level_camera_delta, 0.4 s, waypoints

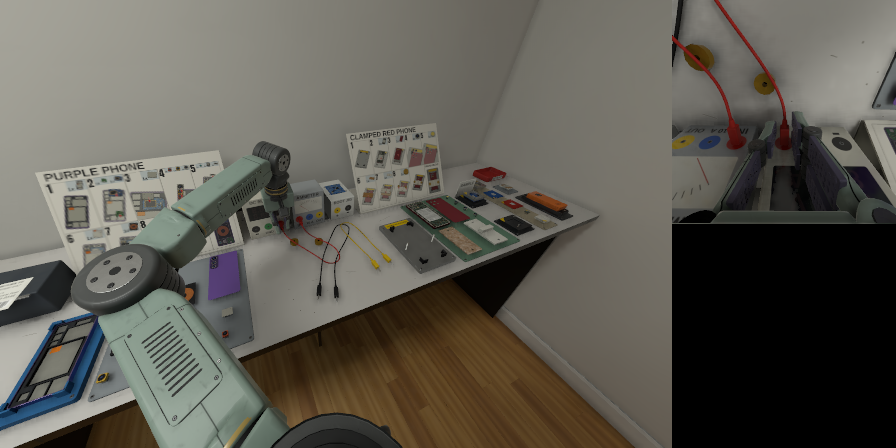R -177 444 580, -8 98 19, -92 0 -39, 19. Base. Camera 1320, 0 61 80, 100 0 0

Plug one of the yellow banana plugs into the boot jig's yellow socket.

R521447486505449490517
